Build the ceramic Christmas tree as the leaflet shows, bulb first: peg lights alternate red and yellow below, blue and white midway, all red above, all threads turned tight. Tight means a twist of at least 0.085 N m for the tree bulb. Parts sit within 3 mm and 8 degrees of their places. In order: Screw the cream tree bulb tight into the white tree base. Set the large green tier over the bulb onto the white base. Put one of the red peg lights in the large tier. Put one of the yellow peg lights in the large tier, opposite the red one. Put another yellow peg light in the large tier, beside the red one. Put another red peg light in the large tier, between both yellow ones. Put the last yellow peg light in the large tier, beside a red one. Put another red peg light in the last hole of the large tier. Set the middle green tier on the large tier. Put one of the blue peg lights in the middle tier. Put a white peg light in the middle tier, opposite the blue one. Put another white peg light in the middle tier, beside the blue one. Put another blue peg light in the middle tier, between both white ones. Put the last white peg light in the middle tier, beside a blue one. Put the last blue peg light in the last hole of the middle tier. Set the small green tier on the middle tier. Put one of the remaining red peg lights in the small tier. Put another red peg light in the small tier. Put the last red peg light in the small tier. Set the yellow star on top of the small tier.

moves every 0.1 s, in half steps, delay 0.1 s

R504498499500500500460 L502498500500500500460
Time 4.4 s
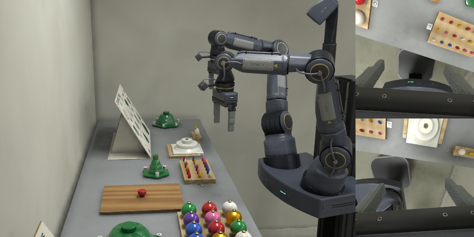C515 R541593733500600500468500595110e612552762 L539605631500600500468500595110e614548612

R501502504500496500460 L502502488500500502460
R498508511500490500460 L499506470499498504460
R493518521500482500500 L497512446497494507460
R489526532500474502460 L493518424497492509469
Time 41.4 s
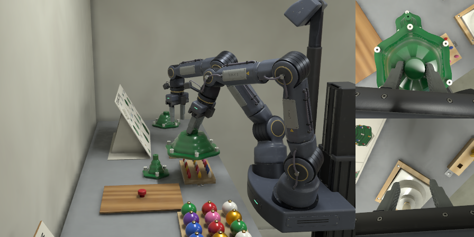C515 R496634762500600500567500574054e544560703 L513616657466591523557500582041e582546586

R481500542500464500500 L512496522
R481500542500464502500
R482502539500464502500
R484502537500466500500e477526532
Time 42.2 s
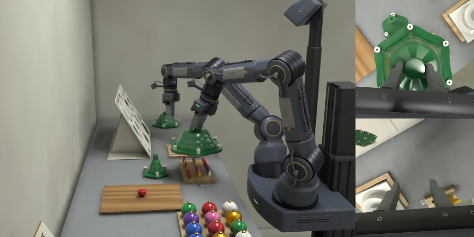C515 R488635777500600500526500596054e538568717 L515616662467591524560500580041e582546587

hold
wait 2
R502496498
R501496496
R501496496 L503496495
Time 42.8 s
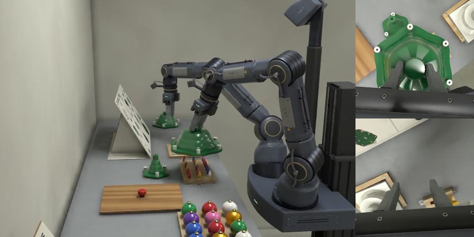C515 R488635777500600500526500597054e538568717 L515616662467591524560500580041e582546587

hold
hold
hold
B500497500
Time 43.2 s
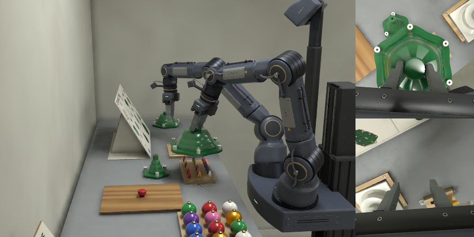C515 R488635777500600500526500597054e538567717 L515616661467591524560500580041e582546587

B500489500
L502494502 B500478500
B500466500
B500456500
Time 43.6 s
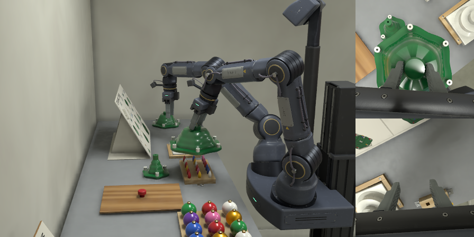C515 R487635788500600500526500597054e537567726 L514615673467591524560500580041e581546596

B500449500
B500442500
B500438500
B500436500
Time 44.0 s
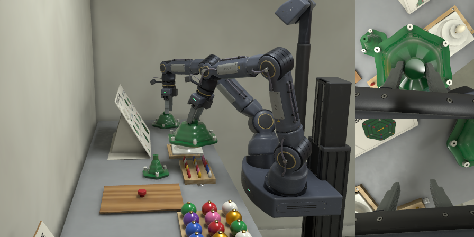C515 R485635815500600500526500597054e535567751 L511616699467591524560500580041e579546621

B500437500
B500438500
B500445500
B500452500
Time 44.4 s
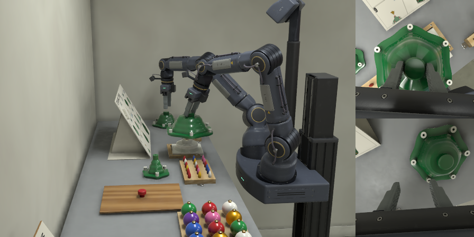C515 R483635838500600500526500597054e533567777 L509616723467591524560501580041e577546647

B500460500
B500470500
B500481500
hold
